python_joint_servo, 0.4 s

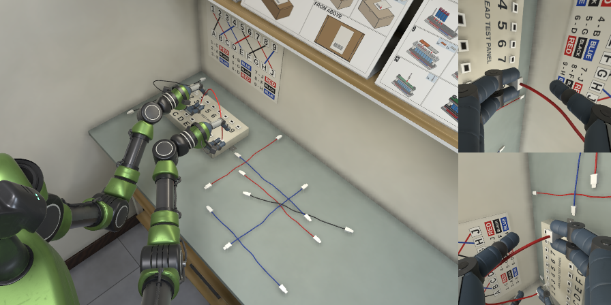R joints -53 51 49 91 52 81, 707 303 204, 82 -1 -57, -57 -1 -82, 36, tips 0 -27 145, 12 27 147, -12 26 147. L joints 30 29 86 56 -33 133, 774 502 190, 81 3 -58, 58 4 81, 35, tips 0 27 145, 12 -26 147, -12 -25 146. Torso joints 519. Base. Camera 98 -423 1218, 43 49 -76, 75 -66 0
right.servo_j([-0.918, 0.890, 0.854, 1.591, 0.915, 1.410])
right.gripper.move(0.036)
right.move_thumb(0.000, -0.027, 0.145)
right.move_index(0.012, 0.027, 0.147)
right.move_middle(-0.012, 0.026, 0.147)
left.servo_j([0.522, 0.509, 1.506, 0.970, -0.585, 2.315])
left.gripper.move(0.035)
left.move_thumb(0.000, 0.027, 0.145)
left.move_index(0.012, -0.026, 0.147)
left.move_middle(-0.012, -0.025, 0.146)
torso.move(0.519)
base.move(0.000, 0.000, 0.000)

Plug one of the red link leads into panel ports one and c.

right.servo_j([-0.916, 0.886, 0.864, 1.596, 0.914, 1.403])
right.move_middle(-0.012, 0.026, 0.146)
left.servo_j([0.522, 0.507, 1.513, 0.963, -0.587, 2.324])
left.move_thumb(0.000, 0.026, 0.145)
left.move_index(0.012, -0.026, 0.148)
left.move_middle(-0.012, -0.024, 0.146)
